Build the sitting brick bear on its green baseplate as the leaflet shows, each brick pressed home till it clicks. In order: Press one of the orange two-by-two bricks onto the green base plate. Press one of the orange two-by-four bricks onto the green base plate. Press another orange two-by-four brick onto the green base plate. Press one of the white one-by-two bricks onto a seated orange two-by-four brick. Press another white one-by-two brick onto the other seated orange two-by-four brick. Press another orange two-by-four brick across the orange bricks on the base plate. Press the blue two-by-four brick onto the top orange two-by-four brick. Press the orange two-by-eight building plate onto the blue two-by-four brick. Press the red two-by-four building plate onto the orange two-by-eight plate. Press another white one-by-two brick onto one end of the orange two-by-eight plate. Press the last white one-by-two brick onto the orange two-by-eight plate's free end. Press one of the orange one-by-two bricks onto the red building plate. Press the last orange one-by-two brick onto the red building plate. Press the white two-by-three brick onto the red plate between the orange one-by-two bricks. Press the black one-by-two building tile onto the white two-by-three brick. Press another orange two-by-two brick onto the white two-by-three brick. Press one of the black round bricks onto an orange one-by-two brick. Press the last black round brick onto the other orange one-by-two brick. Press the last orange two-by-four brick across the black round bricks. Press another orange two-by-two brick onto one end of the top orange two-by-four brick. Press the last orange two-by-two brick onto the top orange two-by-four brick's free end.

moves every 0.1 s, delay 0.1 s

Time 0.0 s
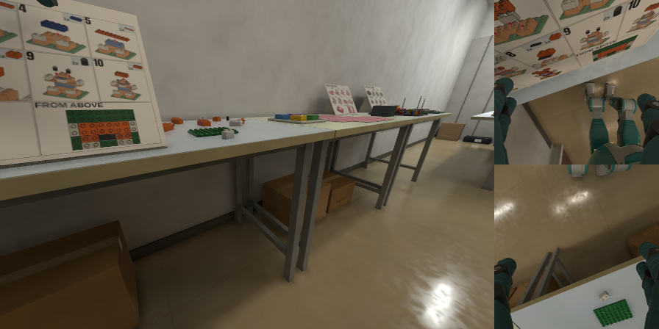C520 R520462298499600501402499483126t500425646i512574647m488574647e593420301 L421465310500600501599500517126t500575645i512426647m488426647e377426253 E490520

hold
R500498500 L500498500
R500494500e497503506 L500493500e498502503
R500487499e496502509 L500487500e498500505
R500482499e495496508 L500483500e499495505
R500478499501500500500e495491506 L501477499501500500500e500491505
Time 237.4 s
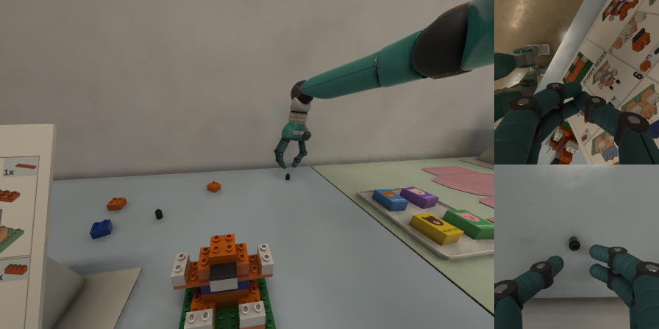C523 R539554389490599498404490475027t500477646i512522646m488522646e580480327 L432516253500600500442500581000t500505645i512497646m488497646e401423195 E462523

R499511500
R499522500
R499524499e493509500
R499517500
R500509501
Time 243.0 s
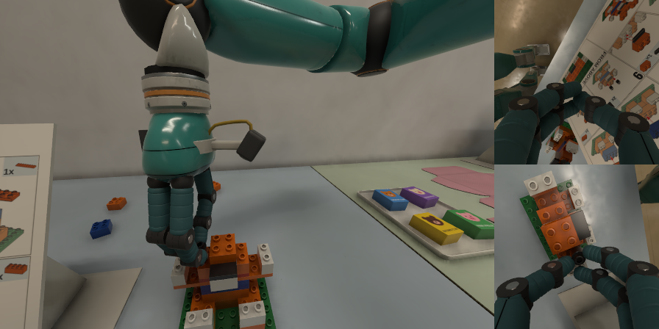C523 R486538288502599484483485403003t500489645i512514647m488504643e552479329 L432515253500600500442500581000t500505644i512497646m488497646e401423195 E462523

R500503500
R500501500
hold
hold
R500502500
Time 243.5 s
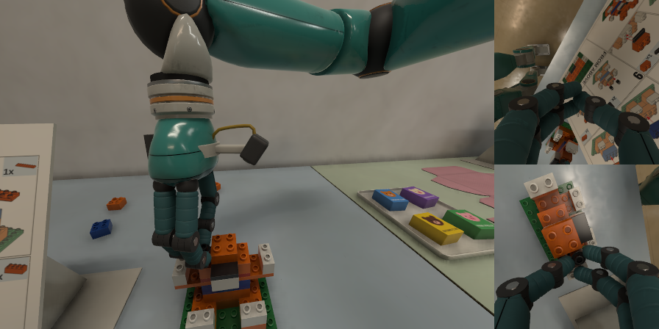C523 R486539288503599484483485403003t500489645i512514647m488504643e552480329 L432515253500600500442500581000t500505644i512497646m488497646e401423195 E462523

R500504500
R500506500
R500506500
R500504500 Lt500499499
hold
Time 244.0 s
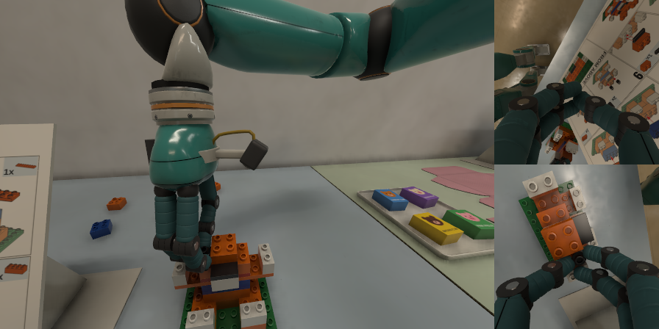C523 R486540288503599484483485403002t500490644i512514647m488504643e552480329 L432516253500600500442500581000t500505644i512497646m488497646e401423195 E462523

Rt500508498i500484494m500499500
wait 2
R500502500t500507497i500486494m500501500
R500501500t500504498i500490496
R500500500t500502499i500496499m500501500
Rt500499500i500501500
R500501500t500498500i500502500m500502500
Rt500497500i500503500m500503500
Rt500497500m500503500
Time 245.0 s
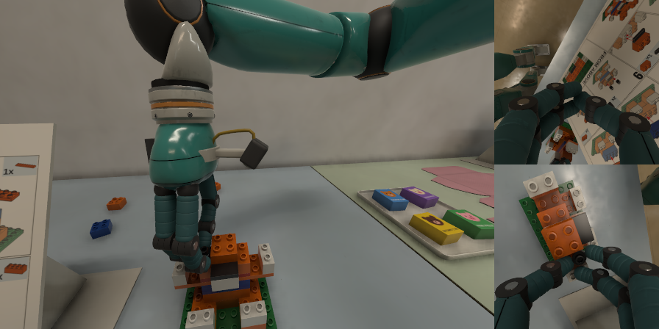C523 R486540288503599484483485403007t500488645i512517647m488505643e552480329 L432515253500600500442500581000t500505644i512497646m488497646e401423195 E462523

hold
Ri500499499 Lt500498500
R500499500t500498501i500498500
R500491500t500498501i500498500
R500481500t500493501i500502500m500507501
R500476500t500488500i500508500m500515502 Lt500499499
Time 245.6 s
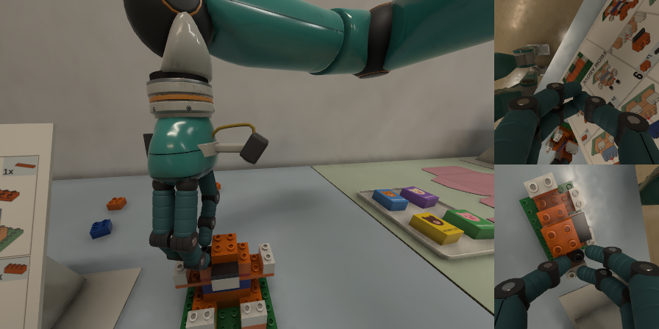C523 R486537288503599484483485403010t500485645i512517647m488507643e552479329 L432515253500600500442500581000t500505645i512497646m488497646e401423195 E462523

R500476500t500490500m500515503
R500485500m500511502
R500495500
hold
hold
R511494509502502500500 L487492501
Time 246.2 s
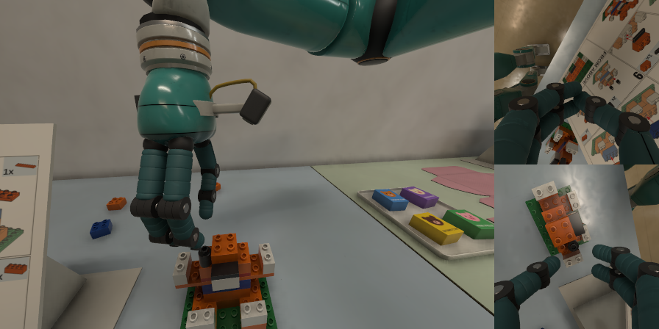C523 R486529288503599484483485403033t500474645i512525647m488524646e552475329 L432516253500600500442500581000t500505644i512497646m488497646e401423195 E462523

R524487519504504500500 L472483502499500499500t500503500i500496500m500496500
R534482526506507500500 L462477502498500499500t500512501i500488501m500488500
R538481529507509500500 L457475502498500499500t500517501i500482501m500482500
R537481529507510501500e548475493 L454473503498500498500t500514501
R534483526506509500500 L453473503497501498500i500491500
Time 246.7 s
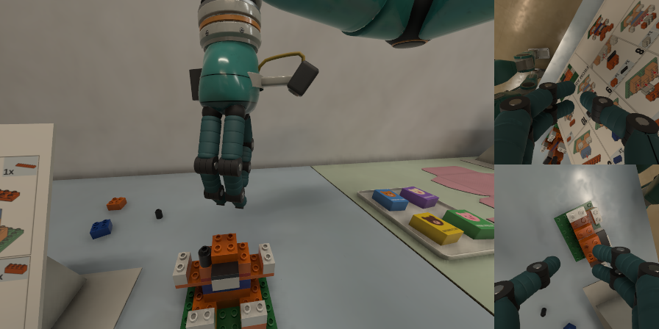C523 R501521300500600494472494404034t500474645i512525647m488524646e574464329 L414505254502600497442503581017t500518645i512484647m488484646e398424185 E462523

R527486521505506500500 L453474503497501499500m500496500
R520491516503503499500 L454475503497500499500
R511495509 L457475503498500499500
R503498503 L462477503498500499500e502499509
L469482502e502499509
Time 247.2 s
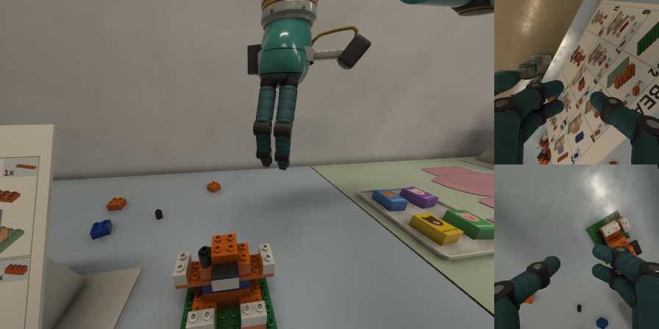C523 R512516309500600500464500407034t500474645i512525647m488524646e585459325 L392492255506600493442509581027t500523646i512478647m488478646e397425186 E462523

L477486501e502498508
L488493500e501499504
L496497500
R500500500
hold
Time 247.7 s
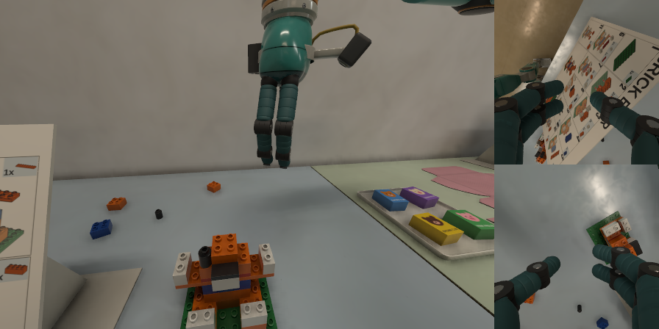C523 R512516309500600500464500407034t500474645i512525647m488524646e585459325 L382486256506599492442510581027t500523646i512478647m488478646e398425189 E462523

hold
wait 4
B500501498
B499503494
B499506487
B499510480
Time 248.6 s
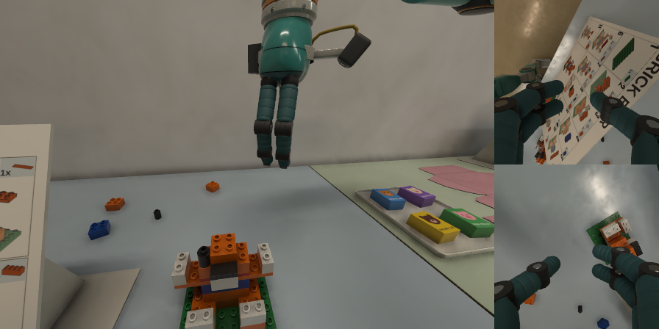C523 R512516309500600500464500407034t500474645i512525647m488524646e584459325 L382486256506600492442510581027t500523646i512478647m488478646e398425188 E462523

B498514474
B497517468
B497520461
L500500499 B497523455
B496525449
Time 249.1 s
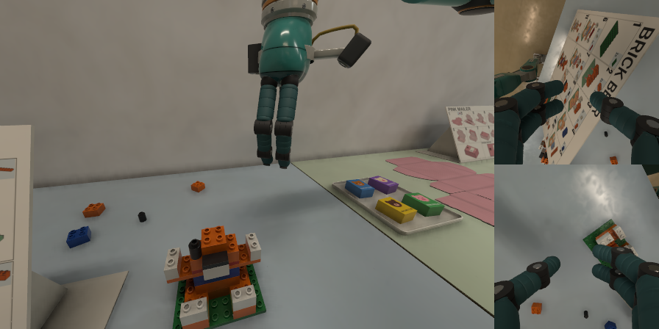C523 R512516309500600500464500407034t500474645i512525647m488524646e585459325 L382486256506600492442510581027t500523646i512478647m488478646e398425188 E462523

B496528444
B496530440
B496533436
B496535433
B496536429
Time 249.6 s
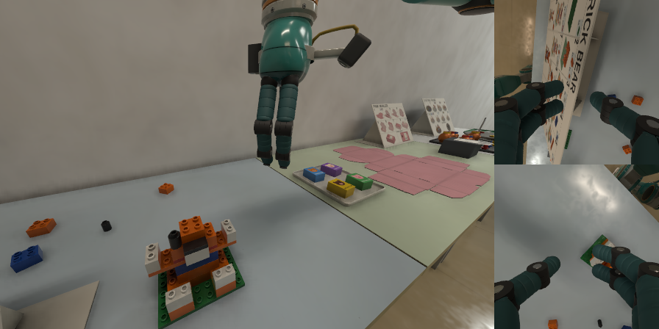C523 R512516309500600500464500407034t500474645i512525647m488524646e585459325 L382486256506599492442510581027t500523646i512478647m488478646e398425188 E462523

B496537427
B496538425
B496539423
B496539423
B495539423
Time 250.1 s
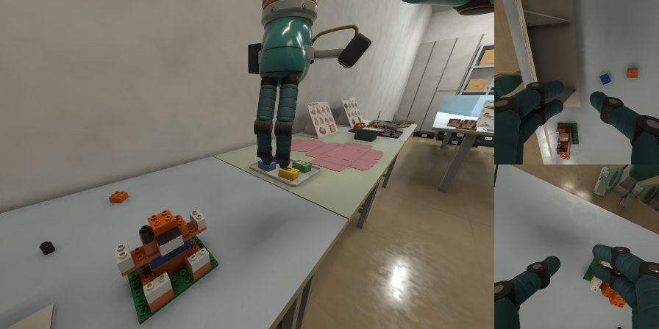C523 R512516309500600500464500407034t500474645i512525647m488524646e585459325 L382486256506599492442510581027t500523646i512478647m488478646e398425189 E462523

B495539423
B496538424
B496537426
B496536428
B496535431
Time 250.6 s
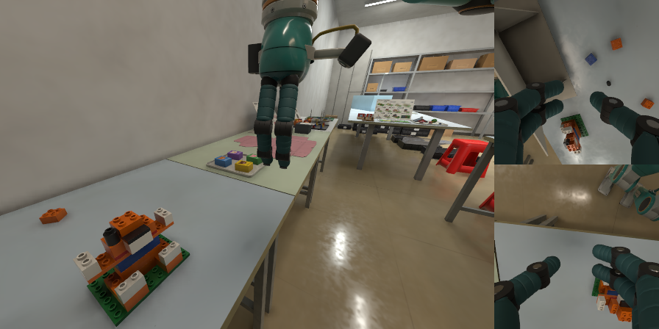C523 R512516309500600500464500407034t500474645i512525647m488524646e585459325 L382486256506599492442510581027t500523646i512478647m488478646e398425189 E462523

B496533435
B496532438
B496529442
B496527447
B496524453
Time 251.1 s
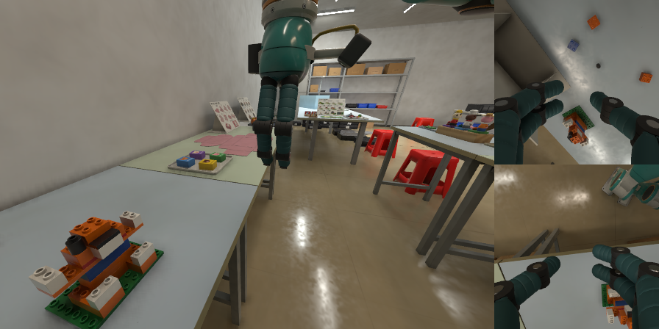C523 R512516309500600500464500407034t500474645i512525647m488524646e585459325 L382486256506599492442510581027t500523646i512478647m488478646e398425189 E462523

B497521459
B498518464
B498515470
B498511477
B498508484
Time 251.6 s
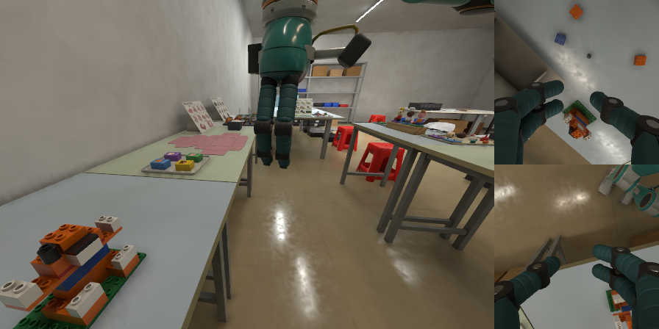C523 R512516309500600500464500407034t500474645i512525647m488524646e584459326 L382486256506599492442510581027t500523646i512478647m488478646e399425188 E462523

B499505490
hold
hold
hold
hold
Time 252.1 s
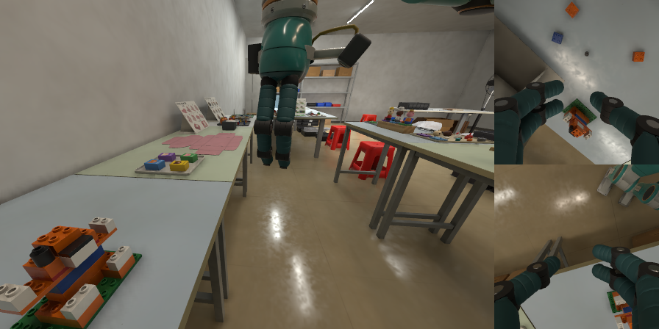C523 R512516309500600500464500407034t500474645i512525647m488524646e585459325 L382486256506599492442510581027t500523646i512478647m488478646e398425188 E462523

hold
hold
hold
hold
E509500
E530500
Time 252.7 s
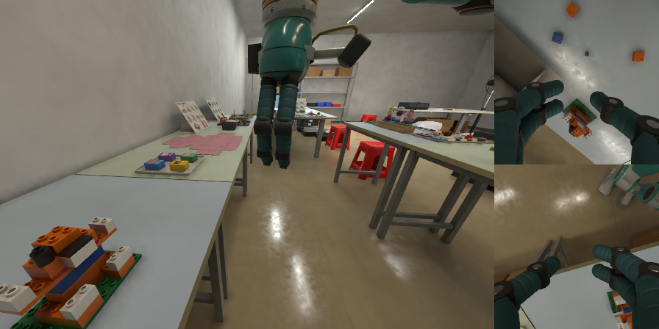C523 R512516309500600500464500407034t500474645i512525647m488524646e585459325 L382486256506600492443510581027t500523646i512478647m488478646e398425188 E462523

E559500
E591500
E619500
E640500
E653500
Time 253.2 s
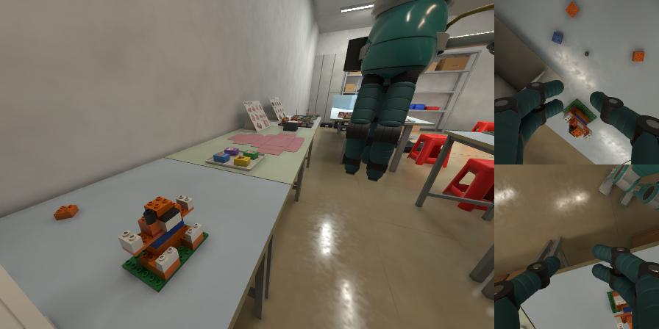C523 R550516294500600500424500435034t500474645i512525647m488524646e621459273 L410486309501600490488510599027t500523646i512478647m488478646e392425242 E490523

E657500
E651500
E635500
E612500
E582500
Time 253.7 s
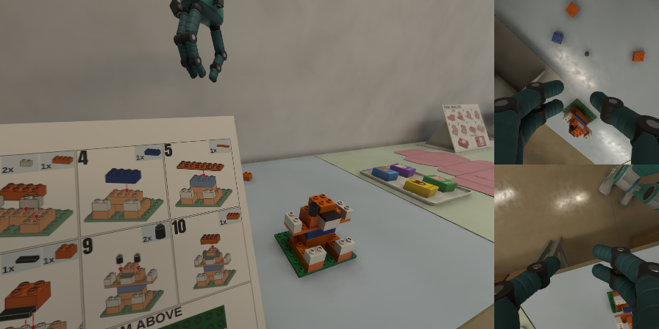C523 R582516244500600499400500502034t500474645i512525647m488524646e621459182 L487486349494600492557510582027t500523646i512478647m488478646e429425311 E532523

E548500
hold
hold
hold
hold
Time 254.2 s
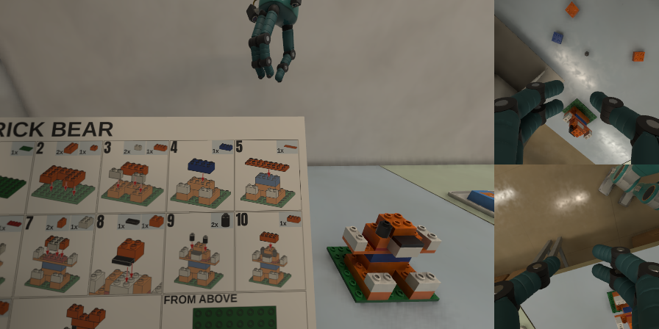C523 R583516226500600500403500524034t500474645i512525647m488524646e608459156 L515486349493600493574510567027t500523646i512478647m488478646e450425325 E545523

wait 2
L502515499500499500500
L504532498500498500500
L503545499
L501549499
L500552500500500500500
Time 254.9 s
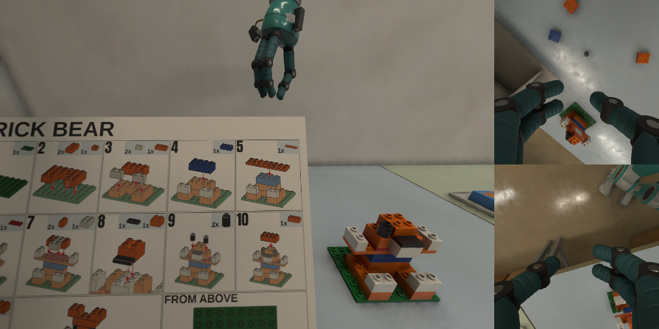C523 R583516226500600499403500524034t500474645i512525647m488524646e608459156 L516498348493599493572510568027t500523646i512478647m488478646e451429327 E545523

L500553500e508517507
L499554500
L499553499
L500552500
L500552500
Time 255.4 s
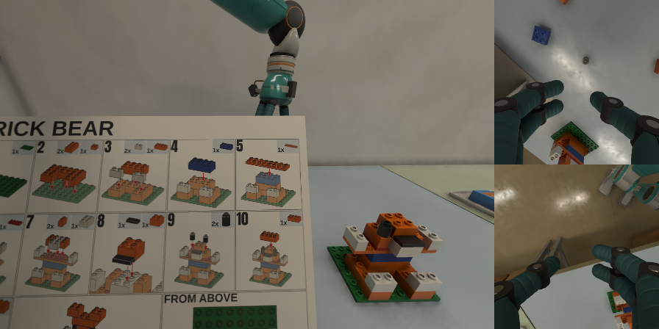C523 R583515226500600500403500524034t500474645i512525647m488524646e608459156 L516526348492599493572511568027t500523646i512478647m488478646e455439331 E545523

L500549500
L500543500
L500534500
L499526500e509512500
L500514500e506506499
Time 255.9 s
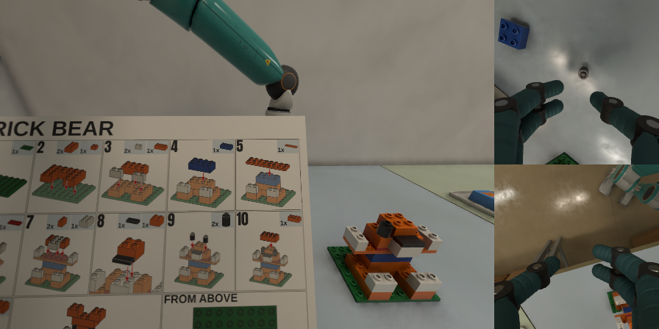C523 R583515226500600500403500524034t500474645i512525647m488524646e608459156 L516552348492599493572511568027t500523646i512478647m488478646e461454333 E545523

L500504500
hold
hold
L500510502
L499520504500500501500
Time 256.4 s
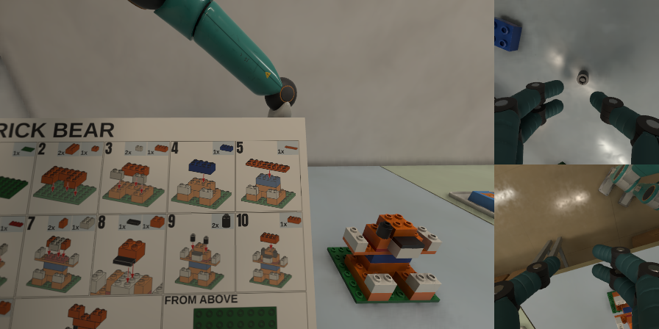C523 R583516226500600499403500524034t500474645i512525647m488524646e608459156 L516556348493599493572510568027t500523646i512478647m488478646e462456333 E545523

L499522503
L500516502
L500509500
hold
hold
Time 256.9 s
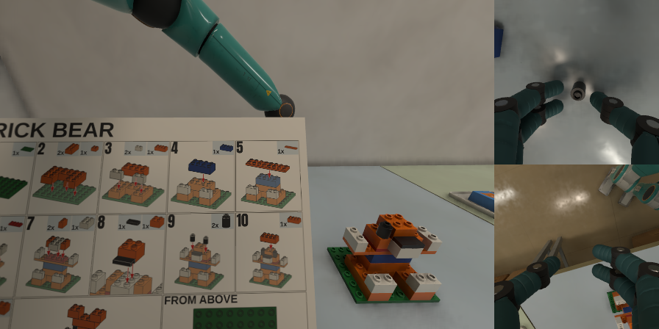C523 R583516226500600500403500524034t500474645i512525647m488524646e608459156 L516564349492599493572511568027t500523646i512478647m488478646e464461333 E545523

Lt500496500i500504500m500503500
Lt500489500i500511500m500511500
L500500500t500497499i500503499m500502500
Lt500498500i500502500m500501500
Lt500495500i500505500m500505500
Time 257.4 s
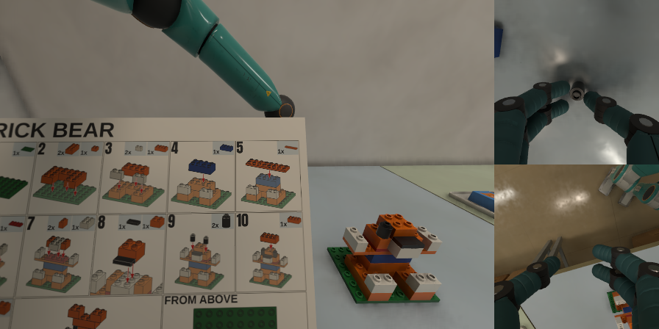C523 R583516226500600500403500524034t500474645i512525647m488524646e608459156 L516564349492599493572511568016t500517645i512484646m488483646e464461333 E545523

Lt500496500i500504500m500504500
Lt500496500i500505500m500505500
Lt500497499i500503499m500501500
Lt500492497i500507497m500504498
Lt500488494i500510495m500507496
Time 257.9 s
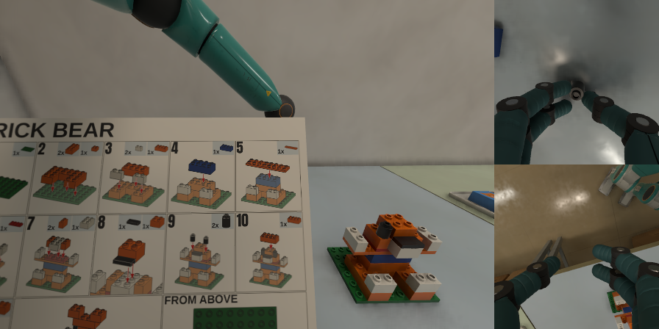C523 R583516226500600500403500524034t500474645i512525647m488524646e608459156 L516564349492599493572511568009t500514646i512487647m488488646e464461333 E545523

hold
Lt500489495i500512495m500505498
hold
Lt500491497i500514495
hold
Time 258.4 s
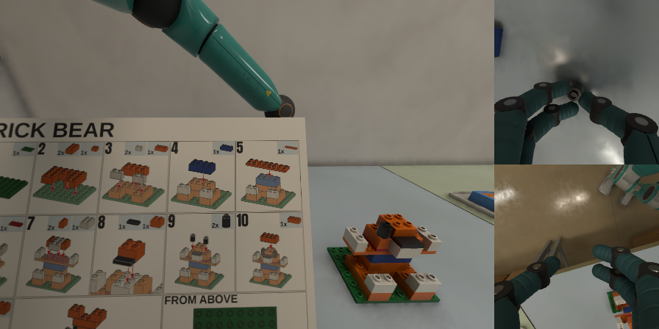C523 R583516226500600500403500524034t500474645i512525647m488524646e608459156 L516564349492599493572511568003t500511644i512486647m488496643e464461333 E545523

L500498500
L501484499500499500500
L503469498500497500500
L509459492500492500500
L516458484500487500500
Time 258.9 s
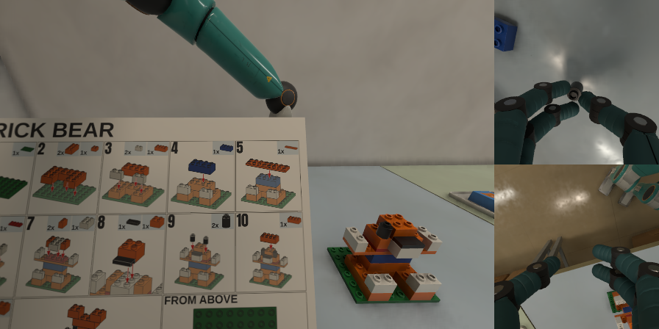C523 R583516226500600500403500524034t500474645i512525647m488524646e608459156 L517553347492599492568511573003t500510645i512485647m488496643e462454333 E545523

L525464475500482500500
L532474468499478500500e520481491
L536482464499476501500
L538486463499475501500
L538487463500474500500
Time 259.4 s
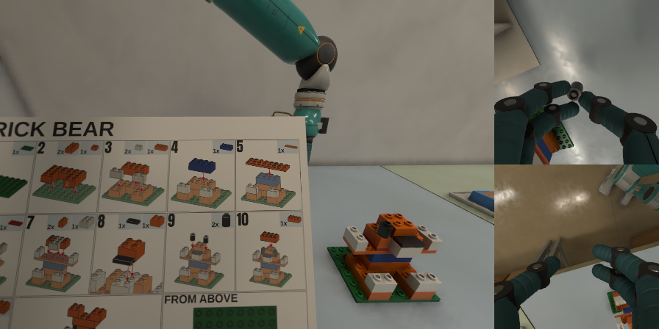C523 R583516226500600499403500524034t500474645i512525647m488524646e608459156 L534538330496599489534512593003t500510645i512485647m488496643e472444328 E545523

L537489463500474500500
L537489463499474500500
L538488463499475499500
L538488462500477499500
L537489463500479500500
